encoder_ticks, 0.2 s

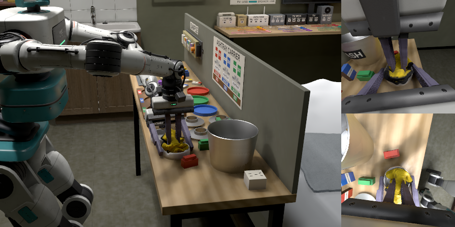R joints 95 30 -111 87 95 -72 -40, 513 -157 31, 2 0 -100, -100 -9 -2, 17. L joints 77 13 -111 78 -52 6 -49, 519 -165 19, 23 -83 -50, -96 -27 0, 95. Torso joints 317. Base. Camera 434 -1337 606, 5 93 -36, 100 -6 0
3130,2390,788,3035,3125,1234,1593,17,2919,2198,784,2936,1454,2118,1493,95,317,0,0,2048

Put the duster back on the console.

3129,2427,784,3048,3130,1233,1563,9,2920,2195,784,2932,1454,2116,1494,85,315,0,0,2048
